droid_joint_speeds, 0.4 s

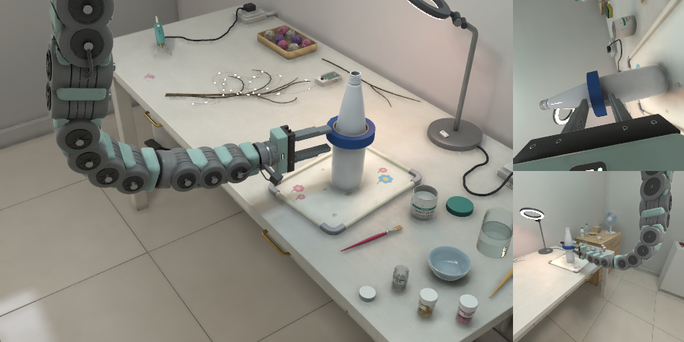R joints 10 -5 -6 21 -8 6 87, 636 -41 289, 99 -17 0, 0 0 -100, 45. Torso joints 483. Base. Camera -187 -1021 1137, 43 68 -60, 84 -54 -2

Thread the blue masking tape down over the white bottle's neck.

[-0.12, -0.16, -0.02, 0.12, 0.02, 0.00, -0.02, 0.23, 0.000, 0.000, 0.000, 0.000]
